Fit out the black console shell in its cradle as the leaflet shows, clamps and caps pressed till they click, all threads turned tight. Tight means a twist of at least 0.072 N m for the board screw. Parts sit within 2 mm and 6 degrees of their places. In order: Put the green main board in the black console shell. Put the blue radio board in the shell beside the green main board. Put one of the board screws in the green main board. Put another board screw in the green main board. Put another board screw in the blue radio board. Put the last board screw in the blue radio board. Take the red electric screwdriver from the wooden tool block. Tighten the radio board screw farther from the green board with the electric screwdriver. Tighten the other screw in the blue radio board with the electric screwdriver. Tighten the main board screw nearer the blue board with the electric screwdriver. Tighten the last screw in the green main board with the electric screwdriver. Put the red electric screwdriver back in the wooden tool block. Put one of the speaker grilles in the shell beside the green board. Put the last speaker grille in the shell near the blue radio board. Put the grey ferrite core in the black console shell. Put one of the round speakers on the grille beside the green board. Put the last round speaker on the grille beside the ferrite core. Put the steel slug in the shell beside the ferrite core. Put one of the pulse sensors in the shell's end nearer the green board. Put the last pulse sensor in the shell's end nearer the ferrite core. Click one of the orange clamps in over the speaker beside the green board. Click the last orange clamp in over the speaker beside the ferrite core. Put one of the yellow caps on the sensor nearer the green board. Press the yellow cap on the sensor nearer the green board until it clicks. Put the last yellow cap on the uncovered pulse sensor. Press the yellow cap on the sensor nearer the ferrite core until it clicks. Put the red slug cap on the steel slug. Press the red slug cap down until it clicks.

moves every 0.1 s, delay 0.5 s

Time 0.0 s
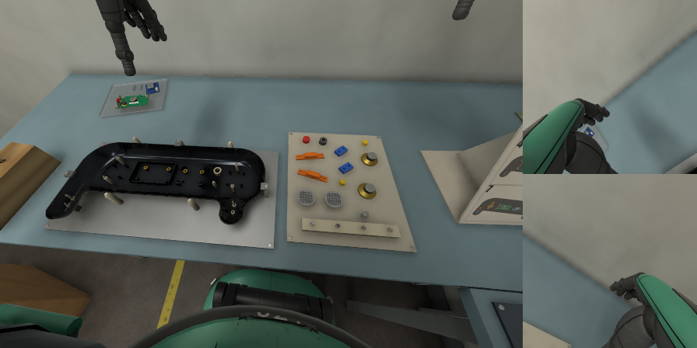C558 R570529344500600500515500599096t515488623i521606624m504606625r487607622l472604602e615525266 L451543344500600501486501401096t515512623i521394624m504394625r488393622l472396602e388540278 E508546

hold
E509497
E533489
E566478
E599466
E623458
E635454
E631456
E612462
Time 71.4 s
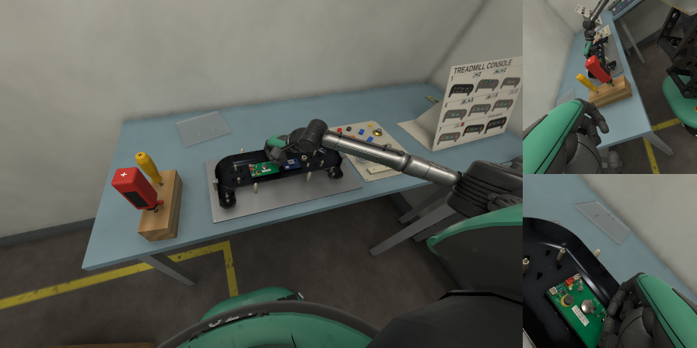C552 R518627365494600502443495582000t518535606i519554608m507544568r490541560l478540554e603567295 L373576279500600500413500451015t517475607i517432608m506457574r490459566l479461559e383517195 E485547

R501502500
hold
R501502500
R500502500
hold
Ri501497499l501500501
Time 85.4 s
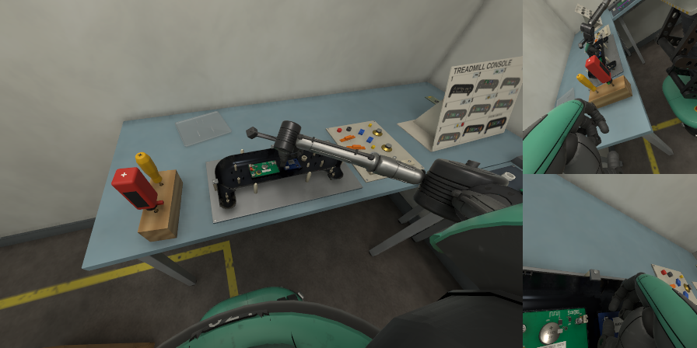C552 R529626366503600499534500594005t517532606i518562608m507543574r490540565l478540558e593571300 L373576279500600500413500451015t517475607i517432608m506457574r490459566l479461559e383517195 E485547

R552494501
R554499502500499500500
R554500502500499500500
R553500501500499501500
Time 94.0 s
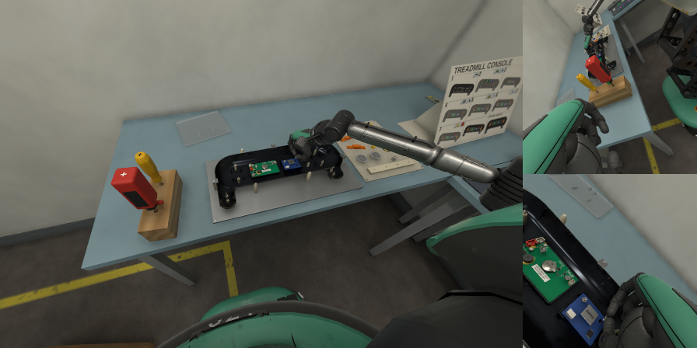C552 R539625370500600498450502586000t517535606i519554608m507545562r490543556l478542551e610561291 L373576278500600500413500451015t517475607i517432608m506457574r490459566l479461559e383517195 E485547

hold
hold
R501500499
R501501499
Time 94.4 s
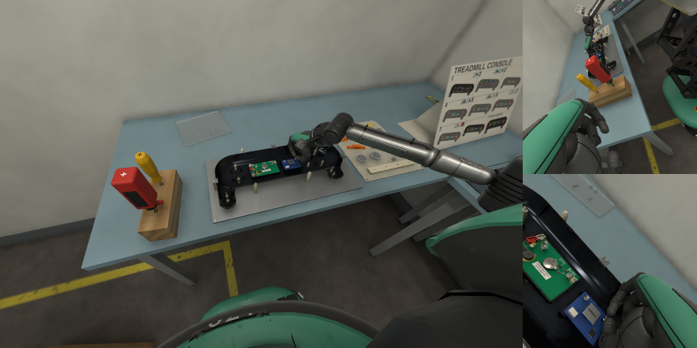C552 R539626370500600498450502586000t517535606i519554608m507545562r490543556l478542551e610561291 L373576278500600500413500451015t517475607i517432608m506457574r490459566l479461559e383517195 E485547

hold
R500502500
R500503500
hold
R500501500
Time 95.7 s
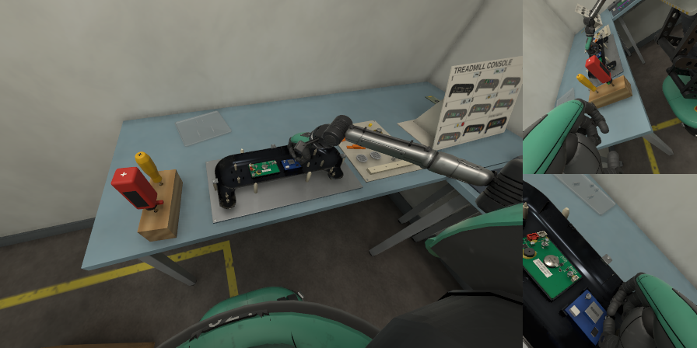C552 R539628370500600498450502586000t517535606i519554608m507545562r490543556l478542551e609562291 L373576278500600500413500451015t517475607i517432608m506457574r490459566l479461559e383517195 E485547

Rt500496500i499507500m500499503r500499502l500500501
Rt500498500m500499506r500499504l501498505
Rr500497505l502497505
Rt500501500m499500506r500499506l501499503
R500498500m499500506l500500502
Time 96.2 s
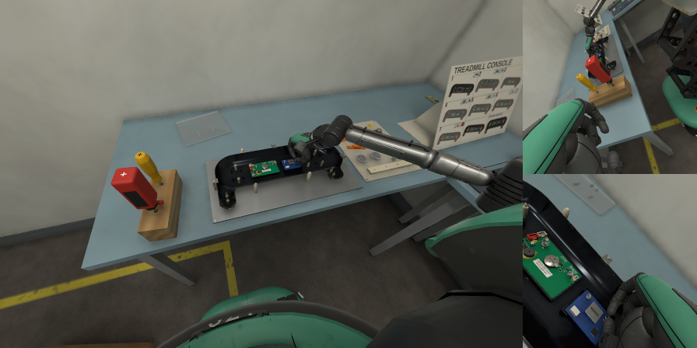C552 R539628370500600498450502586001t517534606i519555608m507545562r490543556l478542551e610562291 L373576278500600500413500451015t517475607i517432608m506457574r490459566l479461559e383517195 E485547

R500496500r500500504l500500502
R501494500r500500502
R500492500m500500502r500500502l500500502
R500484500l500500502
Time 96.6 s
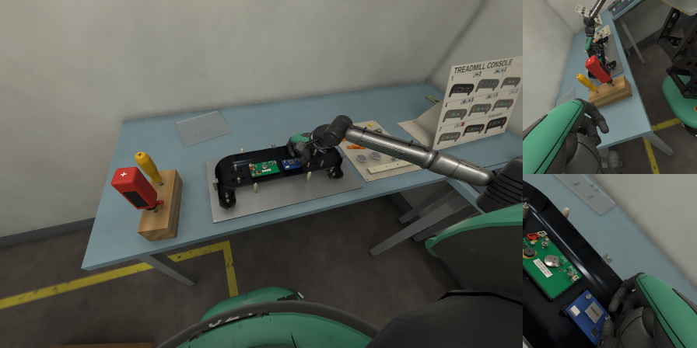C552 R539628370500600498450502586006t517532606i518561608m507544568r490540560l479539555e610562291 L373576278500600500413500451015t517475607i517432608m506457574r490459566l479461559e383517195 E485547

R500475500r500500501
R500467500r500500501l501500501
R500464500
R500469500
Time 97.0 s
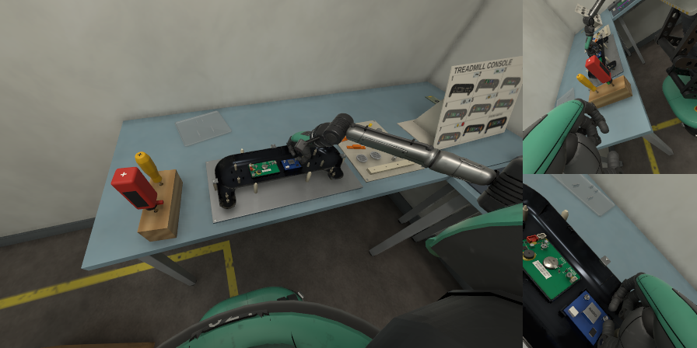C552 R539626370501600498450502586005t517532606i518561608m506543573r490540565l478539557e610561291 L373576278500600500413500451015t517475607i517432608m506457574r490459566l479461559e383517195 E485547

R500479499
R500489500
hold
hold
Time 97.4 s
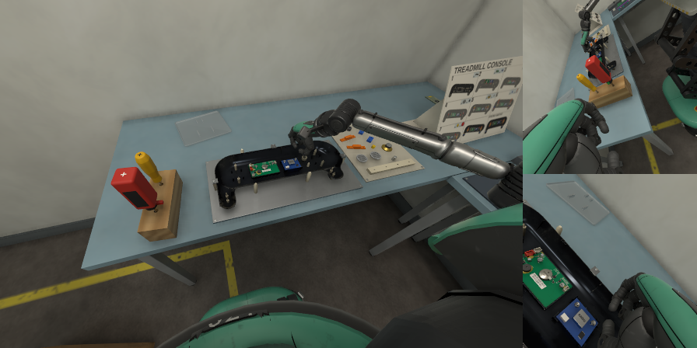C552 R539615370500600499450501587005t517532606i518561608m506543574r490540566l478540559e611558290 L373576278500600500413500451015t517475607i517432608m506457574r490459566l479461559e383517195 E485547

hold
Rt500499502i500501502m500500501
Rt501492509i499510510m500501511r500499505l500499501
Rt501479517i498526517m499510532r499501525l501496513
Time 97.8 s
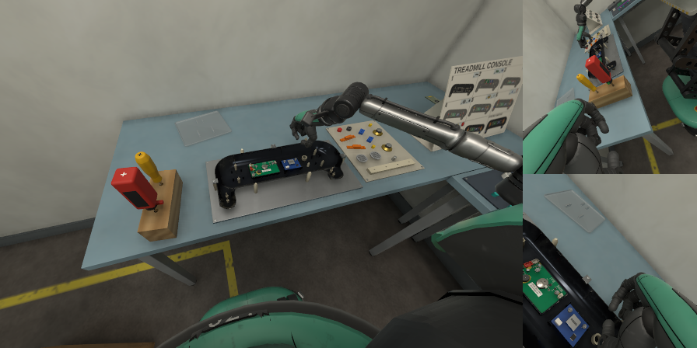C552 R539607370500600499450501587005t517532606i518561608m506543574r490540566l479540559e612555291 L373576278500600500413500451015t517475607i517432608m506457574r490459566l479461559e383517195 E485547

Rt500465516i501537514m498538547r497527550l499509538
Rt498466508i504531505m498560538r497560549l495541547
Rt498477501i502518499m499553519r499559530l491562531
Rt498488498i503507498m500528503r500536508l494553508
Rm500510499r501515498l498530494
Rr500509498l500511495
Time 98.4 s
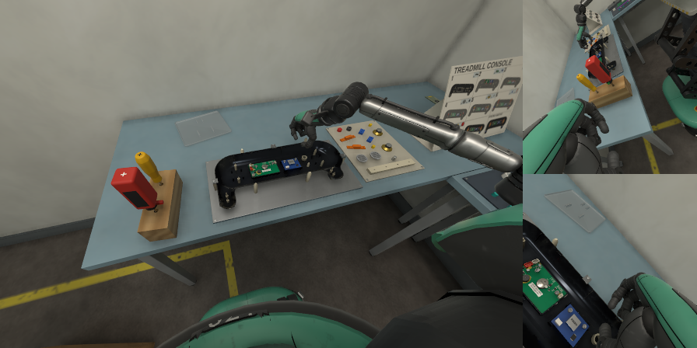C552 R539607370500600498450502586019t518524616i517573619m506544587r490539574l479538562e612555291 L373576278500600500413500451015t517475607i517432608m506457574r490459566l479461559e383517195 E485547

R500499500t500501500i500496501m500499500r500503498l501500500
R500487500t500507501i500488501m500492500r500494500l500493504
R500471500t500512501i500484501m500487500r500488500l500490505
R501458500t499515501i500487500m500488500r500488500l500491504
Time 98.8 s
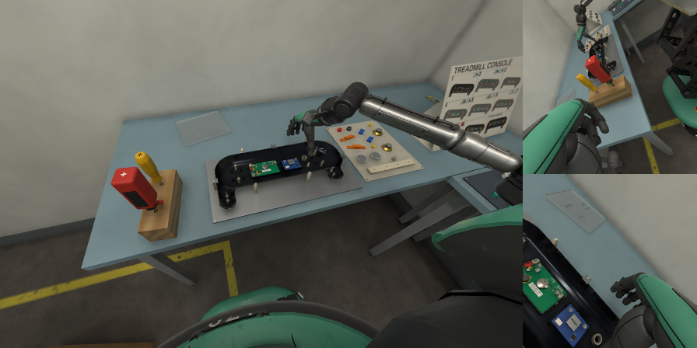C552 R539607370500600498450502586096t516490624i519604624m504603626r488598623l472592608e612555291 L373576278500600500413500451015t517475607i517432608m506457574r490459566l479461559e383517195 E485547

R500451500t499512500i500495500m500489500r500490500l500497501e500485505
R500448500t500506500i500497500m500495500r500495500l500498501
R500447500i500498500m500499500r500497500
R495449497500498499500t500501500i500499500m500499500
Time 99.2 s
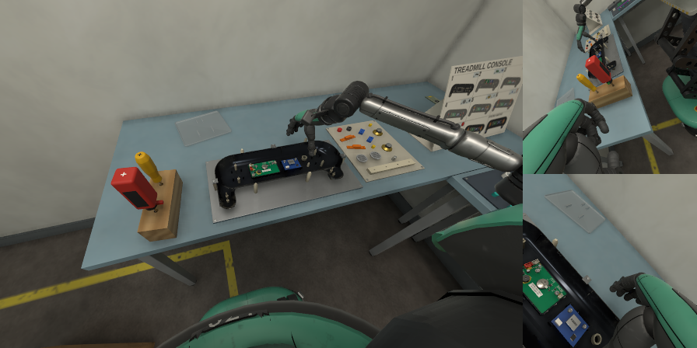C552 R539603370500600499450501586091t516492624i521597625m504601625r488600622l472597606e613554291 L373576278500600500413500451015t517475607i517432608m506457574r490459566l479461559e383517195 E485547

R489451493500496499500
R477466485501492499500
R464482478502488499500m500499500
R457494473502485499500
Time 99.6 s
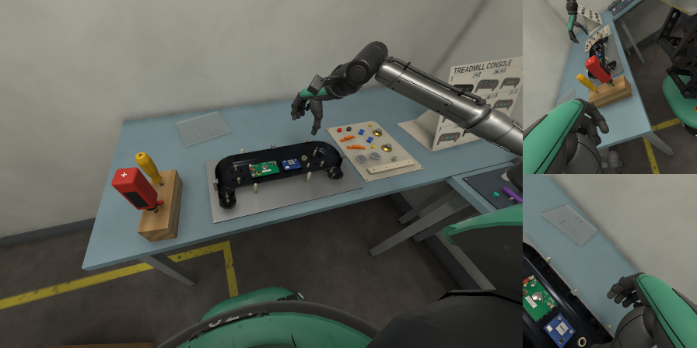C551 R539585370500600499450501587068t515505624i521588625m504589625r488589622l473590609e613550293 L373576279500600500413500451015t517475607i517432608m506457574r490459566l479461559e383517195 E485547

R455498472502484500500e485503513
R455500472502484500500
R456500472502485500500
R456500472502485499500
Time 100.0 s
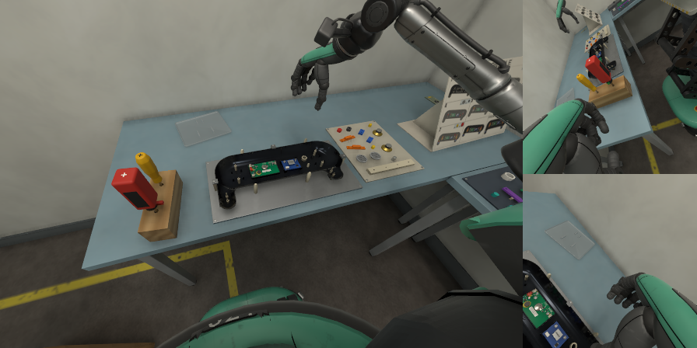C551 R532565365502600500442501582067t515506624i521587625m504588625r488588622l472590609e607547299 L373576279500600500413500451015t517475607i517432608m506457574r490459566l479461559e383517195 E485547

R456500472502484499500
R455499472502484500500
R455499472502485500500
R456500472502485500500e468500514
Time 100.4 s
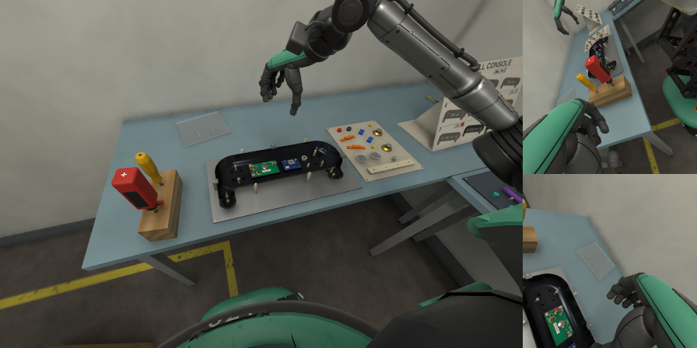C552 R512564353502600504425499566066t515506624i521587625m504588625r488588622l472590609e600549305 L373576279500600500413500451015t517475607i517432608m506457574r490459566l479461559e383517195 E485547

R456500473502484500500
R456500473502484500500
R456500472503485500500
R456500472503485500500
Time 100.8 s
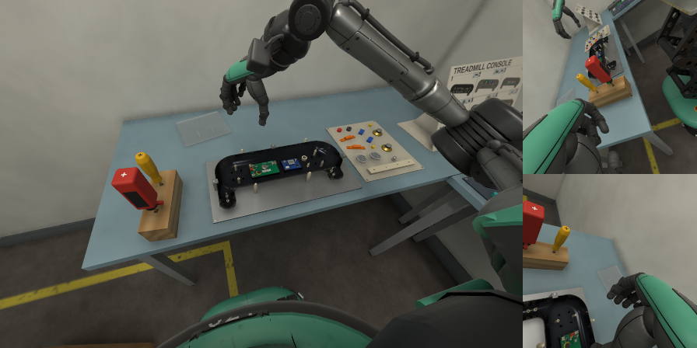C552 R495564343502600507413498549066t515506624i521587625m504588625r488588622l472590609e590550311 L373576279500600500413500451015t517475607i517432608m506457574r490459566l479461559e383517195 E485547

R456499472502484500500
R456499472502484500500
R456500472502485500500
R458504473502486500500
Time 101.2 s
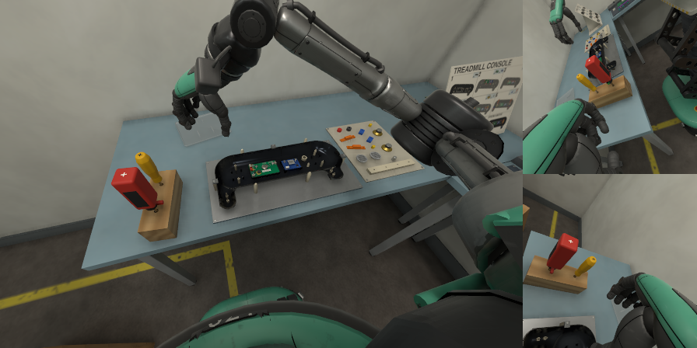C552 R475564331501599511404498527066t515506624i521587625m504588625r488588622l472590609e575550316 L373576279500600500413500451015t517475607i517432608m506457574r490459566l479461559e383517195 E485547

R461509475502486500500
R474516484502491500500e479502496
R490521494
R500515500500499501500
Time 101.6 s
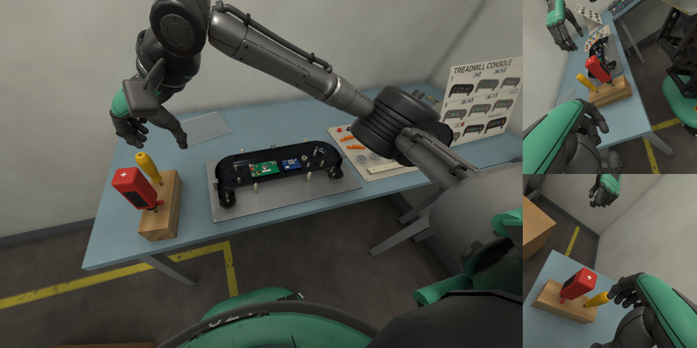C552 R456564319499599514400499503066t515506624i521587625m504588625r488588622l472590609e557550319 L373576279500600500413500451015t517475607i517432608m506457574r490459566l479461559e383517195 E485547

R502506500
hold
hold
R499511501
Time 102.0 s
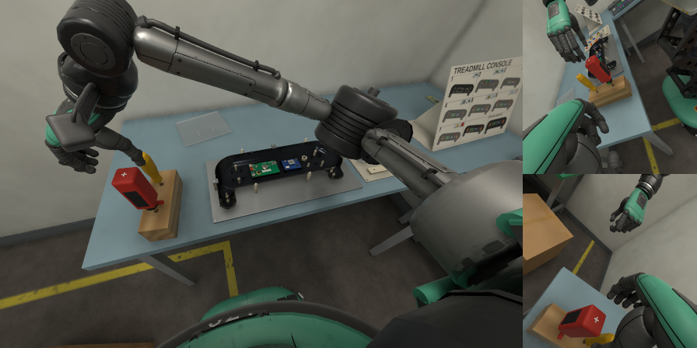C552 R439569309498598517401500484066t515506624i521587625m504588625r488588622l472590609e542550317 L373576279500600500413500451015t517475607i517432608m506457574r490459566l479461559e383517195 E485547

R498522502501501500500
R499523502
R500517500
R500514500
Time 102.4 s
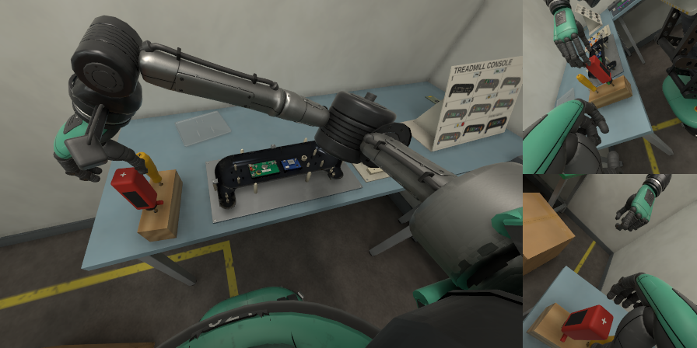C552 R439572309497598517401499484066t515506624i521587625m504588625r488588622l472590609e542551317 L373576278500600500413500451015t517475607i517432608m506457574r490459566l479461559e383517195 E485547

R500512500
R500508500
hold
hold
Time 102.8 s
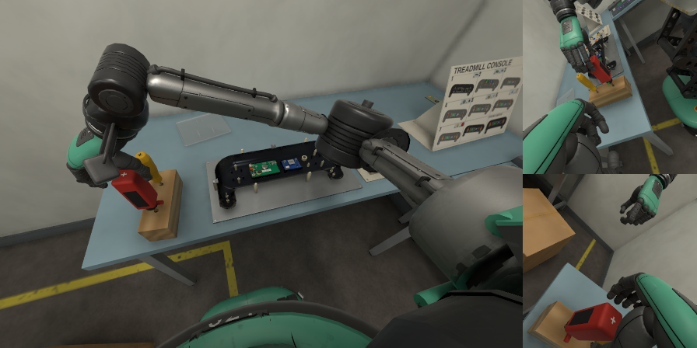C552 R438579309497598518401500485066t515506624i521587625m504588625r488588622l472590609e543555316 L373576278500600500413500451015t517475607i517432608m506457574r490459566l479461559e383517195 E485547

hold
Rt500505500i500494500m500495500r500495500l500496500
hold
Rt500505500m500495500r500495500l500496500
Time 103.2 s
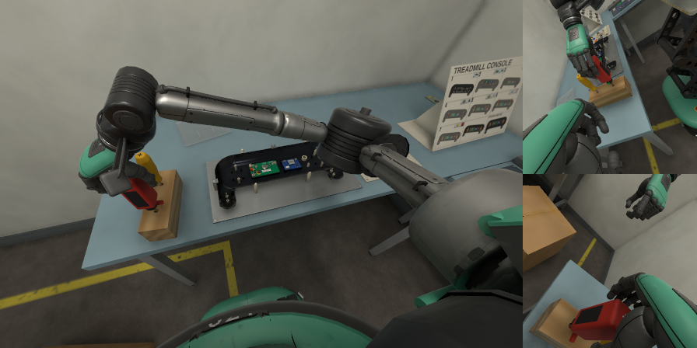C552 R438584310497598518401500484066t515506624i521587625m504588625r488588622l472590609e544557316 L373576278500600500413500451015t517475607i517432608m506457574r490459566l479461559e383517195 E485547

Rt500505500i500495500m500495500r500495500l500496500
Rt500504500i500495500m500495500r500495500l500495500
Rt500504500i500495500m500495500r500495500
Rt500504500i500495500m500495500r500495500l500496500
Rt500504500i500495500m500495500r500495500l500496500
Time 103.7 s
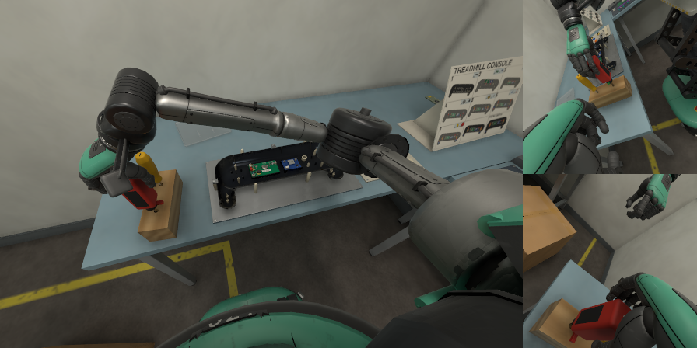C552 R438585310497598518401500484058t515510624i521582625m504583625r488584622l472586609e544557316 L373576278500600500413500451015t517475607i517432608m506457574r490459566l479461559e383517195 E485547

Rt500504500i500495500m500495500r500495500l500495500
Rt500504500i500495500m500495500r500495500l500496500
Rt500504500i500501500m500495500r500495500l500495500
Rt500507499i500497499m500498499r500495500l500494500
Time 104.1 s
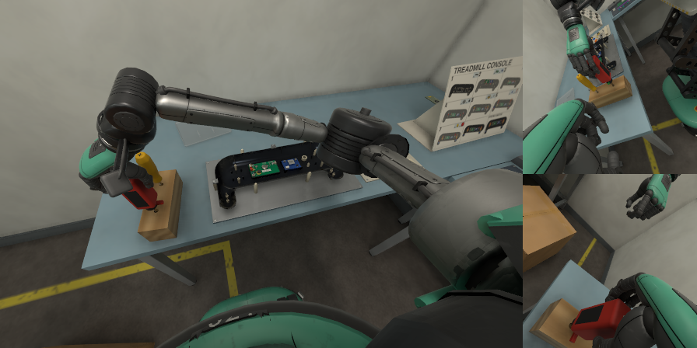C552 R438585310497598518401500484046t515515624i521576625m504577625r488577622l472580609e544557316 L373576278500600500413500451015t517475607i517432608m506457574r490459566l479461559e383517195 E485547

Rt502524494i500488497m500495498
Rt504539487i499480495m500491497r500495499
Rt504542484i499478494m500489496r500494498
Rt503541484i499476493m500487496r500493498l500499500
